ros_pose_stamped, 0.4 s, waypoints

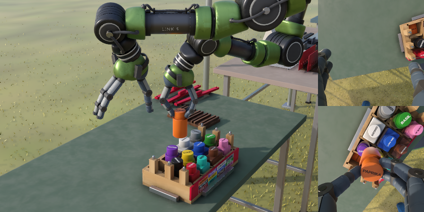R 555 -72 1001, -3 0 -100, -98 18 3, 26, tips 0 -22 145, 12 22 146, -12 21 147. L 736 89 1091, 17 -2 -99, -92 -36 -15, 126, tips 0 75 145, 12 -74 147, -12 -74 147. Base. Camera 829 1111 1529, -16 -91 -39, -98 18 -1
right_pose: {position: {x: 0.5548, y: -0.0724, z: 1.0009}, orientation: {x: 0.638, y: -0.769, z: -0.009, w: 0.013}}
right_gripper: {position: 0.0263}
right_thumb: {thumb_x: 0.0000, thumb_y: -0.0221, thumb_z: 0.1448}
right_index: {index_x: 0.0115, index_y: 0.0217, index_z: 0.1465}
right_middle: {middle_x: -0.0115, middle_y: 0.0210, middle_z: 0.1466}
left_pose: {position: {x: 0.7365, y: 0.0888, z: 1.0915}, orientation: {x: -0.820, y: 0.566, z: -0.077, w: 0.038}}
left_gripper: {position: 0.1261}
left_thumb: {thumb_x: 0.0000, thumb_y: 0.0752, thumb_z: 0.1454}
left_index: {index_x: 0.0115, index_y: -0.0741, index_z: 0.1465}
left_middle: {middle_x: -0.0115, middle_y: -0.0741, middle_z: 0.1465}
base: {forward: 0.0000, left: 0.0000, turn_left: 0.000}

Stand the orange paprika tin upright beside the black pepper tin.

right_pose: {position: {x: 0.6180, y: -0.0342, z: 0.9812}, orientation: {x: 0.698, y: -0.716, z: -0.009, w: 0.010}}
right_gripper: {position: 0.0117}
right_thumb: {thumb_x: 0.0000, thumb_y: -0.0006, thumb_z: 0.1365}
right_index: {index_x: 0.0115, index_y: 0.0048, index_z: 0.1405}
right_middle: {middle_x: -0.0115, middle_y: 0.0034, middle_z: 0.1407}
left_pose: {position: {x: 0.7368, y: 0.0891, z: 1.0913}, orientation: {x: -0.819, y: 0.569, z: -0.072, w: 0.038}}
base: {forward: 0.0000, left: -0.0003, turn_left: 0.000}
